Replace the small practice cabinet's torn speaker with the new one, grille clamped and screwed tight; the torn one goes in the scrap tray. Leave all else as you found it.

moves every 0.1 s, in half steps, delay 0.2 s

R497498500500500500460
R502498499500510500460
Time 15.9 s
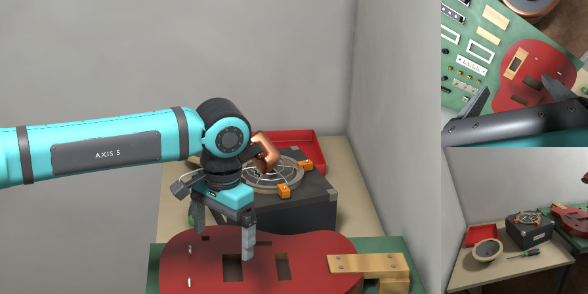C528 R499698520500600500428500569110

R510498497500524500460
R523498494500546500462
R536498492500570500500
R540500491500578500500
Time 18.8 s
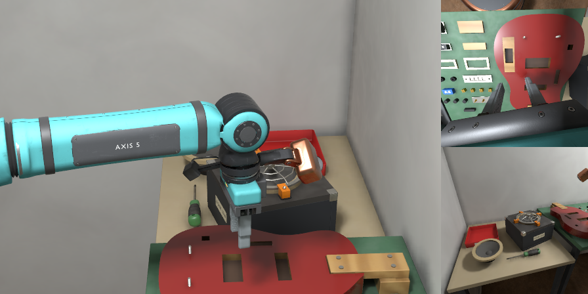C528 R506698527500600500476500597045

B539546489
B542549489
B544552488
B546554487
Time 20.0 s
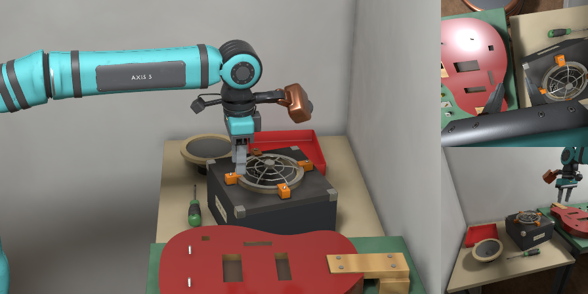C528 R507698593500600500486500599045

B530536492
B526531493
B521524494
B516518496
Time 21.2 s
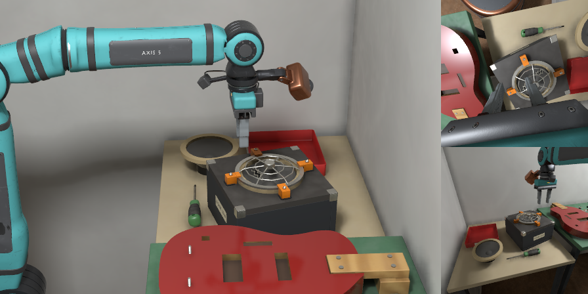C528 R509698621500600500490500599045

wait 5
R489508505500512497500
R479520512501530494500
R459540525501558492500
R442558536503586488500
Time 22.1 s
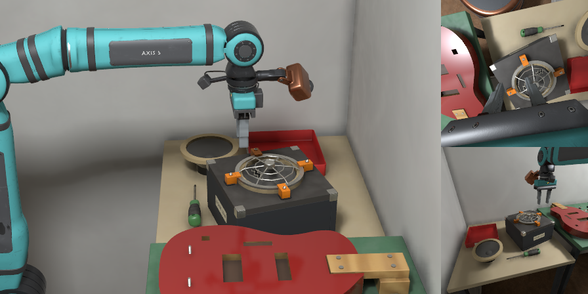C528 R508699621500600500492500600045

R428574544507606483500
R422584549509618481500
R417588549513620481500
R420590550516622481500
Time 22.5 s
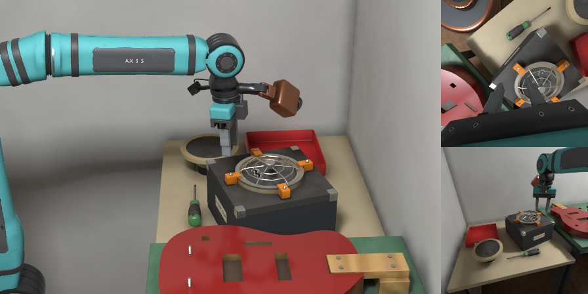C528 R500708627507600500537497593045

R422590549519620482500
R425590546522618482500
R431582542523608484500
R444566532520586486500
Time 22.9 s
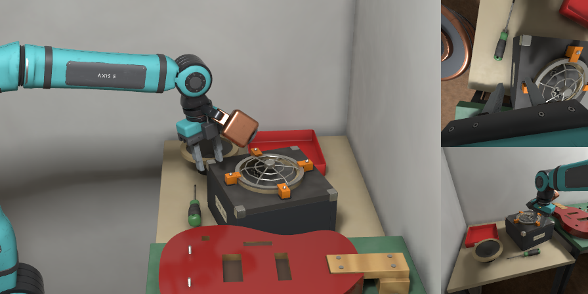C528 R488723634518598500585485551045

R460544524516560491500
R478524514509534496500
hold
R496502501
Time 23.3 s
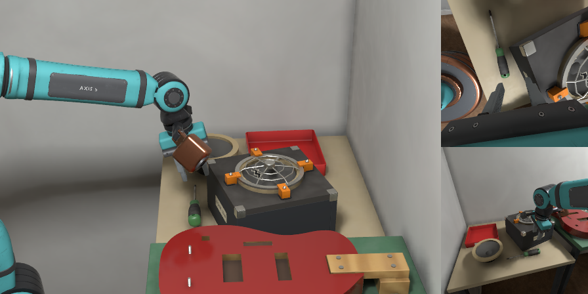C528 R480733640525597500597475506045

R497500500
hold
hold
hold
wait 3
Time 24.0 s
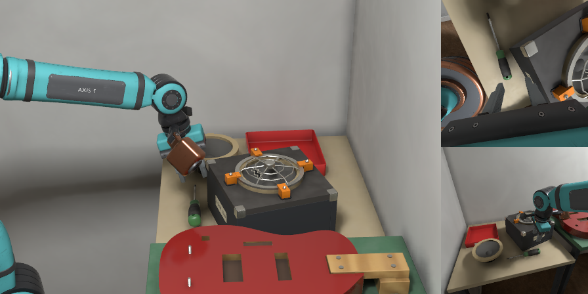C528 R479734640525597500597475502045

hold
R499498498
R500498497
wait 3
R497514500
R497534500502498499500
R497566500
R496592498
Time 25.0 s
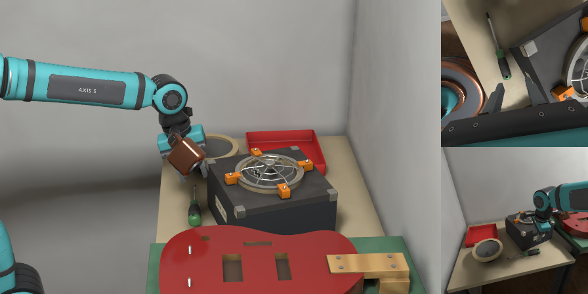C528 R479735640525597500597475502045

R496610498499498498500
R496614498
R499602498
R499584498
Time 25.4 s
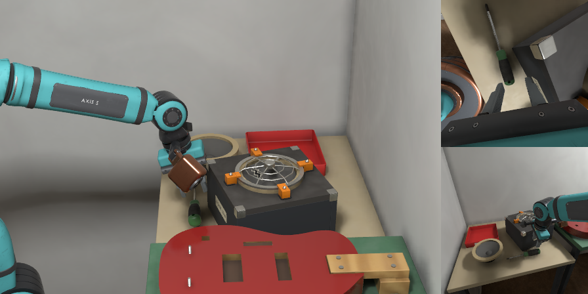C528 R479747640526597501597474503045

R497558500
R497536500
R497518500
hold
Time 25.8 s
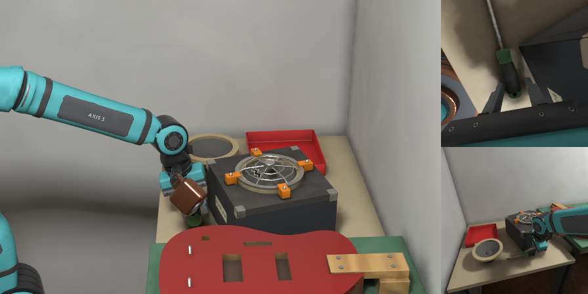C528 R479762640526597500596474504045

hold
hold
R499500498500500500460
R499500498500500500460
R500500500500500500464
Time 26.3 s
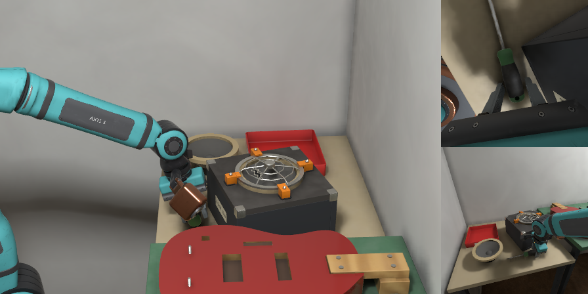C528 R479764640526597501596474504045

hold
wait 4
R499490498
R496480498503502500500
R483464490502510503500
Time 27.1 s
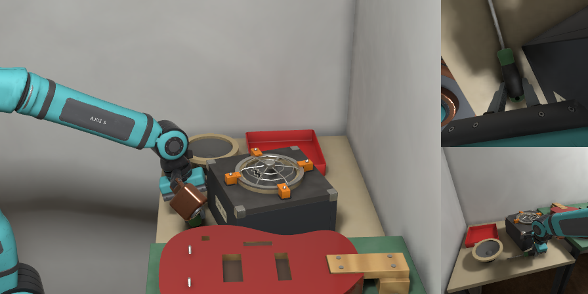C528 R479764640526597500597474504032

R465448478504522509500
R438436458504540517500
R415428443506556525500
R396424427505570531500
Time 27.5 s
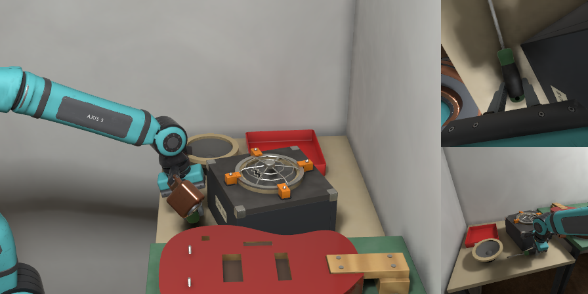C528 R477760639524597500597476499032

R389422417503580535500
R394416406498586536500
R405412398494588536500
R428404392488588535500
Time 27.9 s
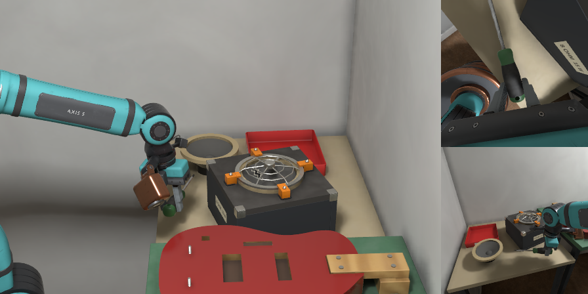C528 R463749629510599498593490466032

R451400387484588536500
R484404391480584534500
R509412400479576530500
R533432422480562524500
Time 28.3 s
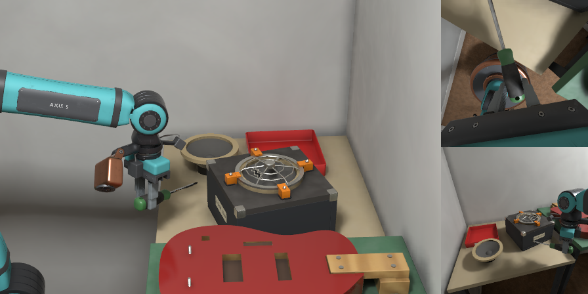C528 R451735613490599494568503427032

R542454445483546517500
R542478470488528511500
R535494487
R520502498
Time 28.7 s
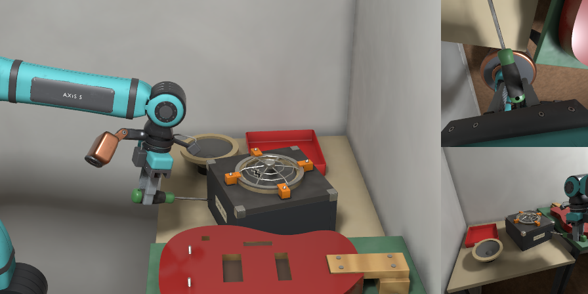C528 R454724599473596491537502407032

hold
R503500500
hold
hold
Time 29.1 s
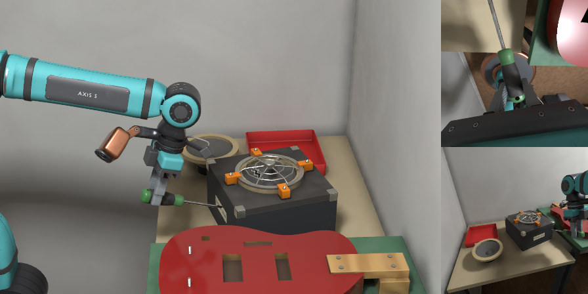C528 R458723598470595490531500405032

R503496500
R510494503502500499500
R523480508502500496500
R535464512503500493500
R548442515503500488500
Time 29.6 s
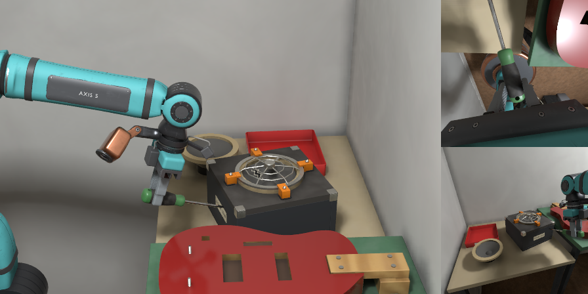C528 R459723598470595490531500405032

R557424518506500484500
R574418524507502475500
R580416526507502475500
R587422529509500474500
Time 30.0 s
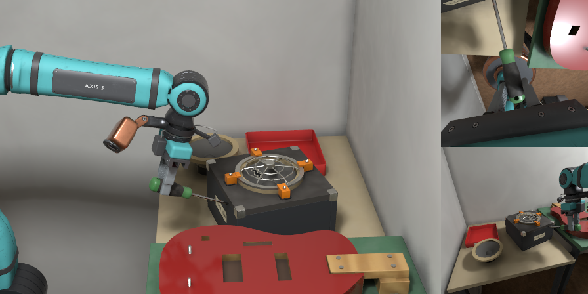C528 R465716600473596491532500405032

R594430531509500474500
R599440532509500474500
R603450534508500477500
R599462532508500477500
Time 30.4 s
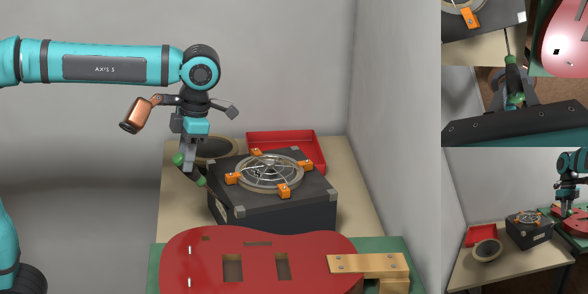C528 R478704604484599495531500405032

R593474530508500480500
R571484523507500483500
R552490517505500487500
hold
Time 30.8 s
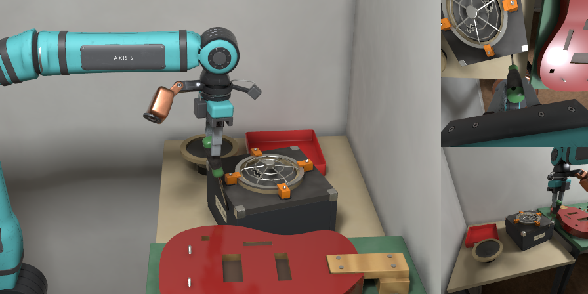C528 R494698609494600498531500405032

hold
R504496502501500494500
hold
hold
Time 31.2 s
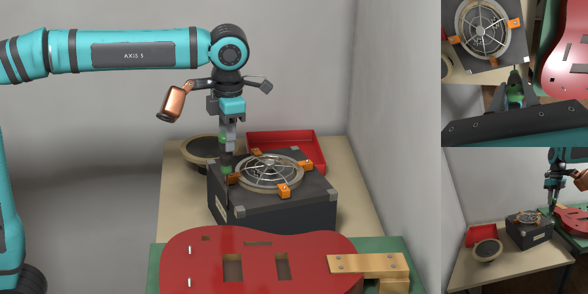C528 R500697611498600500531501405031

hold
R496492501
R492488499
R488474501499494496500
R487458502500484497500
R491442511500462500500
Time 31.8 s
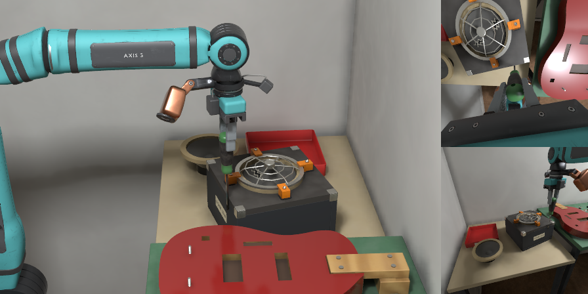C528 R500696611499600500531500405031

R495432521500438500500
R501432536500408500500
R503438549500386500500
R507450561500374500500
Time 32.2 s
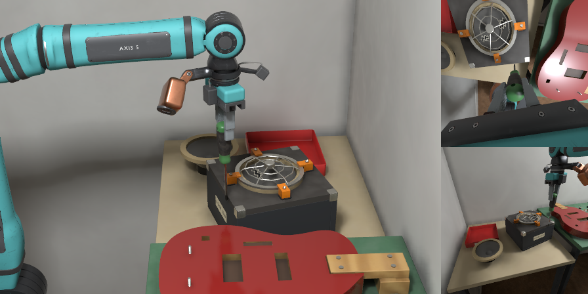C528 R499689613500600500546500411031

R510464569500372500500
R509480565502384499500
R508492556502402499500
R505500541502430499500
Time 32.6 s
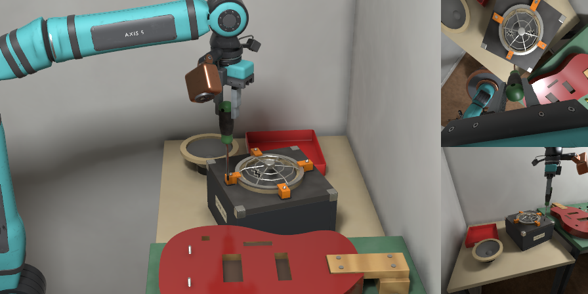C528 R500681621499600500590500456031

R501504526500456497500
hold
hold
R498498501500498500500
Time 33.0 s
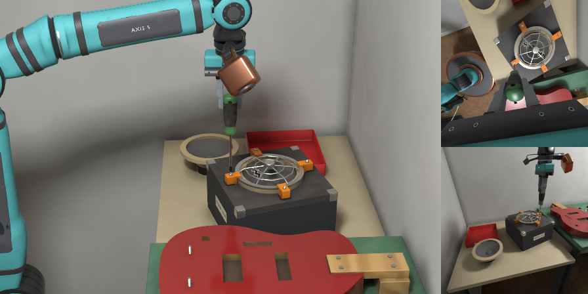C528 R502681629500600500600500500031

R498498501
hold
hold
hold
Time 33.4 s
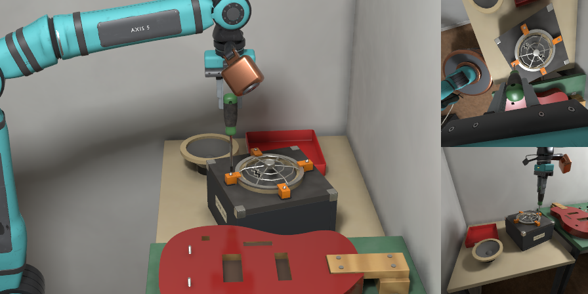C528 R502681629500600500600500504031

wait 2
R496506501500498500500
R496514501
R496520501500496500500
R496522501500490500500
R498518501500454500500
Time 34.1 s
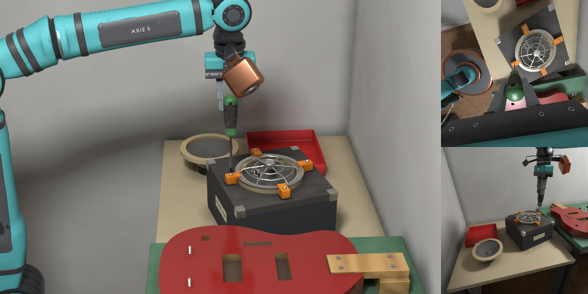C528 R502682629500600500600500504031

R498518501500412500500
R498518501501376502500
R498516501501360502500
R497516500501354502500
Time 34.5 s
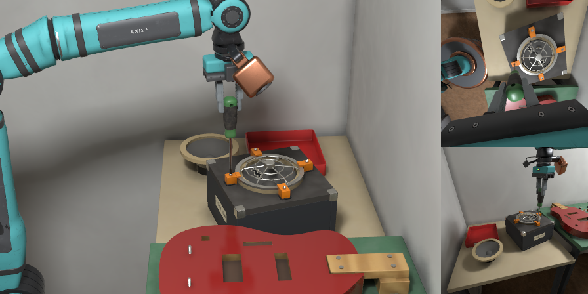C528 R502683630500600499595500531031

R497514500501352502500
R497514500501372502500
R497514500501414502500
R497516500501454502500
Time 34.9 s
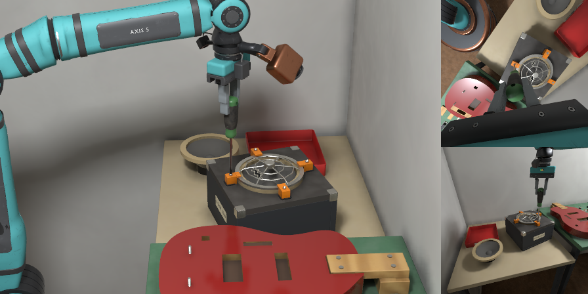C528 R502683630501600499546500589031

hold
hold
hold
hold
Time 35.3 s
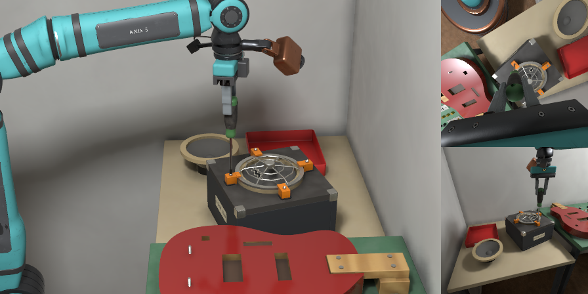C528 R501683630501600499519500598031

R499508498
R499502498
R500498500
R500496503
R498500501
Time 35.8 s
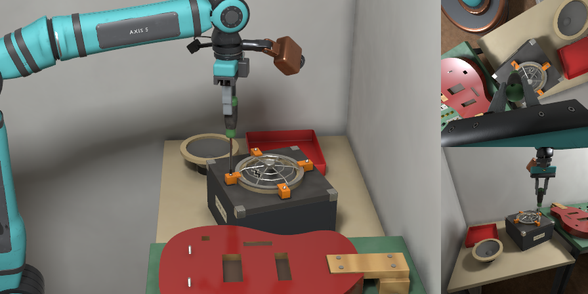C528 R501683630501600499519500598031

R498506501
hold
hold
hold
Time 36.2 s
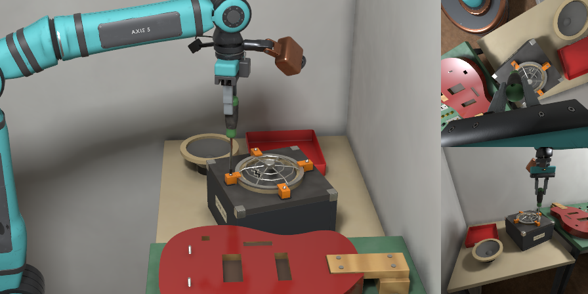C528 R502683630500600499519501598031

R498500501
R497494500
R496492498
R492494496
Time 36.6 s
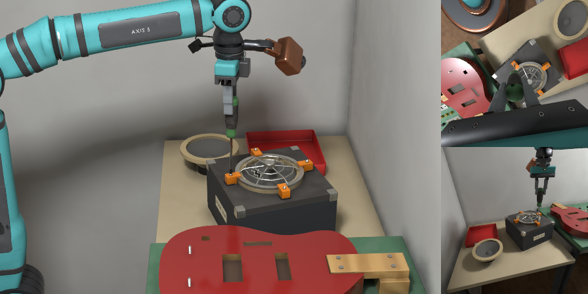C528 R502683630500600499519501598031

R492500496
R492508496
hold
hold
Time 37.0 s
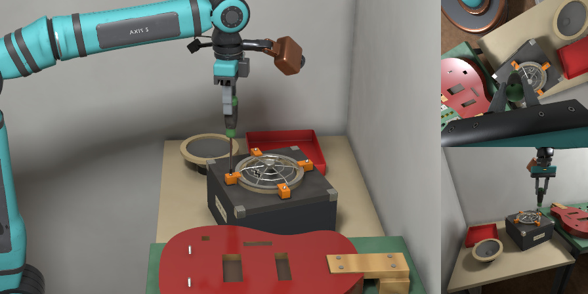C528 R501683629501600500519500598031

hold
R497500500
R498494501
R498492504
R499494506
